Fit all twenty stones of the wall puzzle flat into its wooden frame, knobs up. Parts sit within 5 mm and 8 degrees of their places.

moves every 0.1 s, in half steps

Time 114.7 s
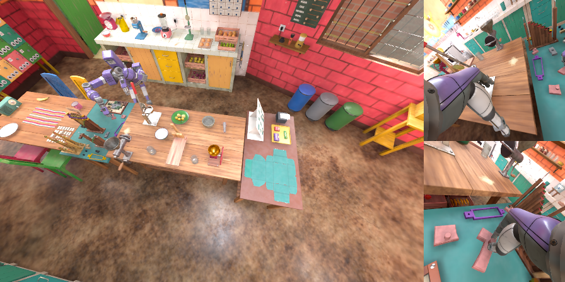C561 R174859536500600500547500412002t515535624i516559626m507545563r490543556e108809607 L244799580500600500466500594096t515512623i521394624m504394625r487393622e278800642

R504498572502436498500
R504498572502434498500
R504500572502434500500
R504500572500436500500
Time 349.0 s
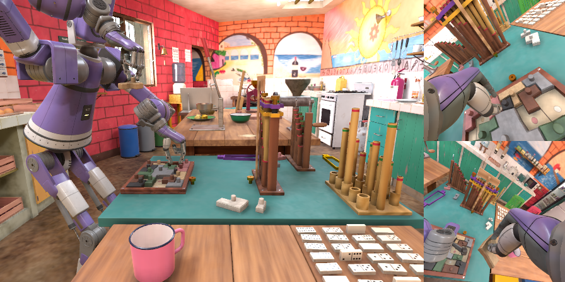C513 R439494468500600500595500470003t515533624i516557626m507545563r490543556e351429435 L466570494500600499400500498011t515472625i515435625m506456573r490460566e441533568

R528544534500544500500e588474531 L511430590500504500500m500500502e532478580
R528542532500542500500e592486527 L513434606502506500500e529478598
R522532524500532498500e574494520 L511440610502506500500e519476602
R514524518500524498500e554498518 L513438614e513472608
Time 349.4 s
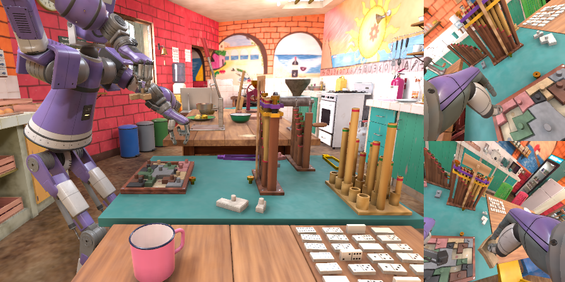C513 R444502474500600500585500447003t515533624i516557626m507545563r490543556e369425441 L467557513501600500400501502014t515474625i515433625m506456574r490460566e446528587

R506512510500514498500e530498512 L513438612502504500500
Rt503513496i502489496 L513438614502506502500
L513438614500506502500
L511442614500506502500
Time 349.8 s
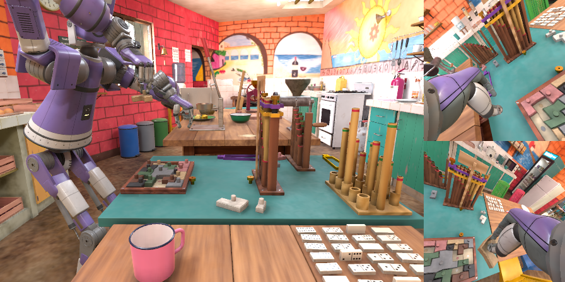C513 R445503475501600500581499442003t515533624i516557626m507545563r490543556e373425443 L470543540500600499400500506014t515474625i515433625m506456574r490460566e445521611

L511442612502506500500
L513440614502504500500e459434616
L513438614500504500500e445424614
L513440610500504500500e431420608
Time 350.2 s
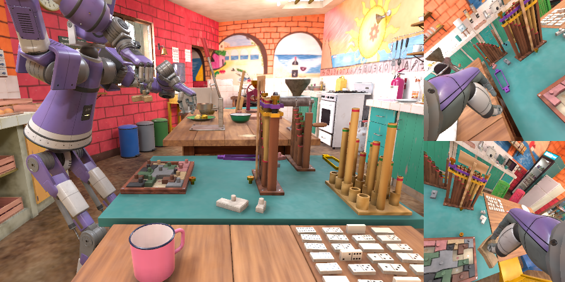C513 R445503475501600500582499442003t516533624i516557626m507545563r490543556e373425442 L472530564501600499400501509014t515474625i515433625m506456574r490460566e435508635

L511444602500504500500
L511450594500504502500
L508462570500504502500
L506472552
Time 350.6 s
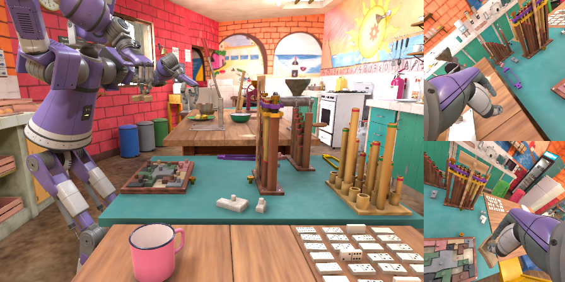C513 R445503475501600500582499442003t516533624i516557626m507545563r490543556e373425442 L474521581500600499401500512014t515474625i515433625m506456574r490460566e419491651

L504484528
hold
hold
L500502500
hold
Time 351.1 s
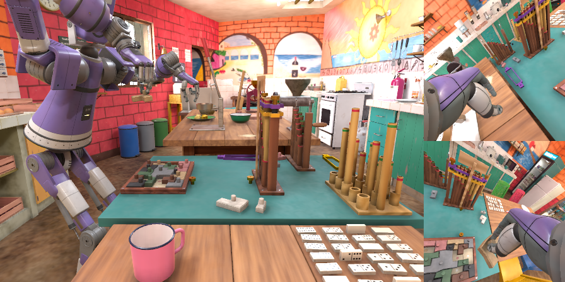C513 R445503475501600500582499442003t516533624i516557626m507545563r490543556e373425442 L474519584500600500401500513014t515474625i515433625m506456574r490460566e416488653

R502508500500500502500 L500510502e500508498
R502524500e502512510 L500526502502500500500e502526500
R502540500500500502500e500526512 L500542500e504542498
R500550500e500536510 L500550500e502548500
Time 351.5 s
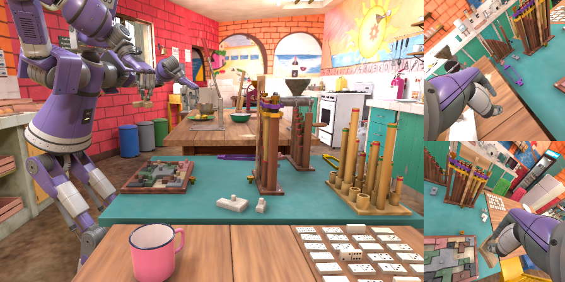C513 R445510475499600500582500442003t516533624i516557626m507545563r490543556e374428444 L474526584500600500401499513014t515474625i515433625m506456574r490460566e416493653

R498554500e504540506 L500554500e500546502
R498552500e504540502 L500554500e498542502
R500544500e502540500 L500546500e498538502
R500538500e500538498 L500538500e500534502
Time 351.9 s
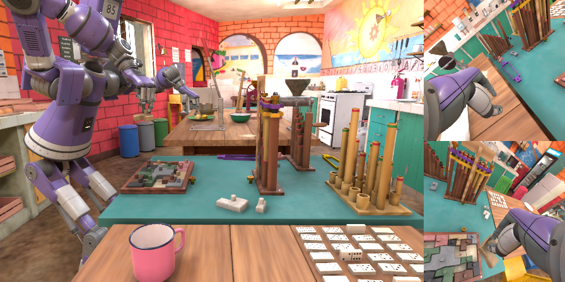C513 R445521475500600500582500442003t516533624i516557626m507545563r490543556e374436445 L474537584500600500401500512014t515474625i515433625m506456574r490460566e416502654

R500536500e500538498 L500536500e500532502
R500530500e496538498 L500532500e500534502
R500514500e490526498 L500516500e502528500
Le502514500
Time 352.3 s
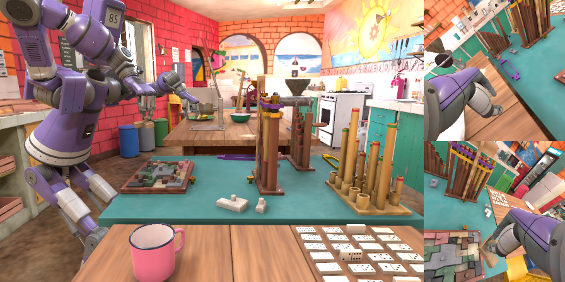C513 R445526475500600500582500442003t516533624i516557626m507545563r490543556e374444444 L474542584500600500401500513014t515474625i515433625m506456574r490460566e416508654

hold
hold
R500502500500500500500
hold
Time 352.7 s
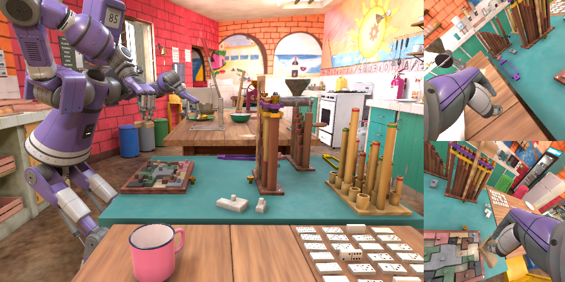C513 R445526475500600500582500442003t516533624i516557626m507545563r490543556e374444444 L474542584500600500401500513014t515474625i515433625m506456574r490460566e416509654

R496504486500496500500e490518476
R488510464500488500500e474544442
R480520434500478500500e447572412
R473530408500470500500
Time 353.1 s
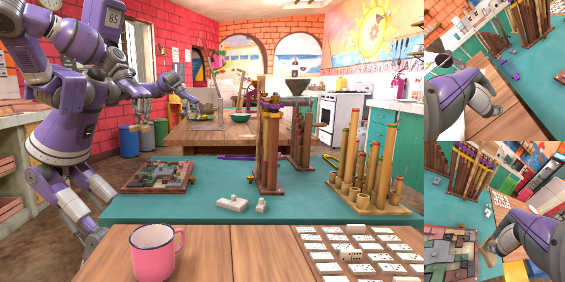C513 R442529465500600500588500452003t516533624i516557626m507545563r490543556e368452433 L474542584500600500401500513014t515474625i515433625m506456574r490460566e416509654

R467534394500466500500
R465536390500464500500
R471532404500466500500
R478524430500476500500
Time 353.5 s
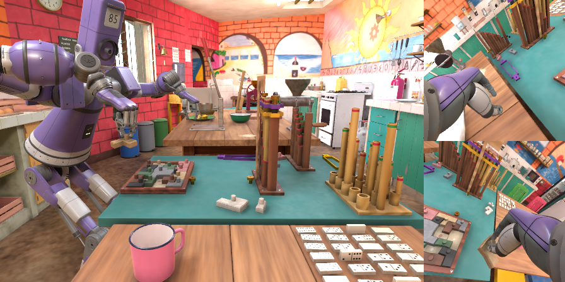C513 R436536444500600501597500475003t516533624i516557626m507545563r490543556e346483416 L474542584500600500401500513014t515474625i515433625m506456574r490460566e416509654

R486516450498482500500
R488512458498484500500e498678488
R486514458498484502500
R480520446498484502500
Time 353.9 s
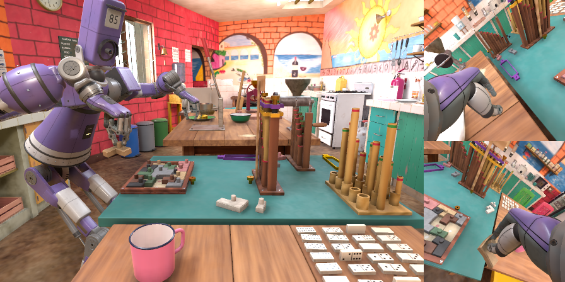C513 R434539434501600500599499487003t516533624i516557626m507545563r490543556e344517413 L474542584500600500401500513014t515474625i515433625m506456574r490460566e416509654

R476530422498476502500
R478546422500478502500
R502554482500500500500e496546518
R528550552498522500500e512510502
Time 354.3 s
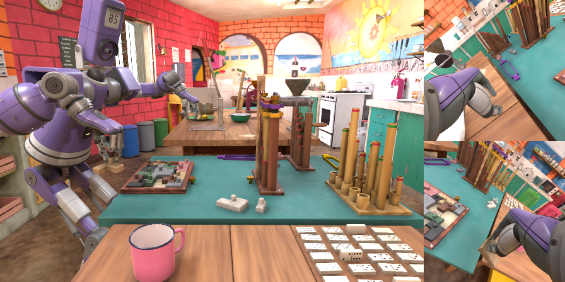C513 R432548424500600501600500496003t516533624i516557626m507545563r490543556e343535418 L474542584500600500401500513014t515474625i515433625m506456574r490460566e416509654

R541536594498536502500e544506492
R543526604500540500500e582520496
R543520608500542500500e616546511
R543520610500542500500e642560531
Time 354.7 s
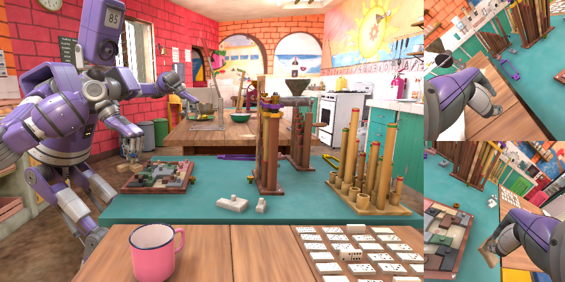C513 R441555448500600501593500464003t516533624i516557626m507545563r490543556e358539419 L474542584500600501401500513014t515474625i515433625m506456574r490460566e417509654

R545516612500542500500e650544539
R541516604500538500500e636510537
R537514592500532500500e620460519
R532512578500528500500e604418503
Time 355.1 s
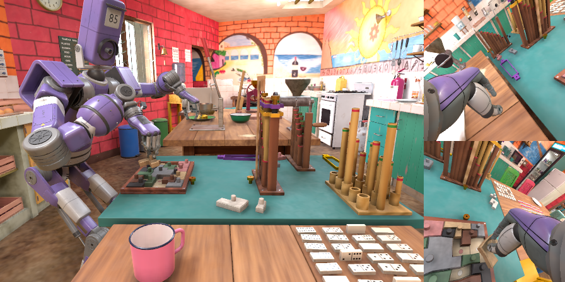C513 R450558470500600500581500441003t516533624i516557626m507545563r490543556e387542426 L474542584500600501401500512014t515474625i515433625m506456574r490460566e416509654

R526512568500526500500e596402505
R528514572502528500500e602400525
R535518590502536502500e622398559
R543518606500542500500e631406599
